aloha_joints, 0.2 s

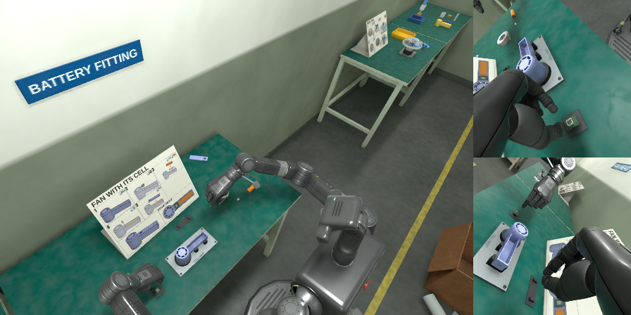R joints 85 18 -59 82 96 -61 -36, 547 83 171, 15 35 -93, -1 94 35, 0, tips 14 39 124, 17 51 125, 6 44 68, -10 41 61, -21 40 55. L joints 75 66 -53 69 113 -98 -84, 479 437 71, 0 0 -100, -1 100 0, 7, tips 15 -31 124, 15 -62 125, 6 -44 75, -10 -40 66, -22 -39 60. Torso joints 194. Base. Camera 94 526 1177, 42 -52 -74, -72 -69 8
[1.307, 1.152, -0.929, 1.212, 1.978, -1.719, -1.471, 0.07, 0.015, -0.031, 0.124, 0.015, -0.062, 0.125, 0.006, -0.044, 0.075, -0.010, -0.040, 0.066, -0.022, -0.039, 0.060, 1.476, 0.313, -1.021, 1.437, 1.683, -1.065, -0.633, 0.00, 0.014, 0.039, 0.124, 0.017, 0.051, 0.125, 0.006, 0.044, 0.068, -0.010, 0.041, 0.061, -0.021, 0.040, 0.055, 0.194, 0.000, 0.000, 0.000]

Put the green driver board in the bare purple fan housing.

[1.307, 1.151, -0.929, 1.212, 1.978, -1.719, -1.471, 0.07, 0.015, -0.031, 0.124, 0.015, -0.062, 0.126, 0.006, -0.044, 0.074, -0.010, -0.041, 0.066, -0.021, -0.039, 0.060, 1.457, 0.303, -1.018, 1.423, 1.745, -1.123, -0.612, 0.00, 0.015, 0.043, 0.123, 0.018, 0.048, 0.124, 0.006, 0.044, 0.068, -0.010, 0.041, 0.062, -0.021, 0.040, 0.056, 0.194, 0.000, 0.000, 0.000]
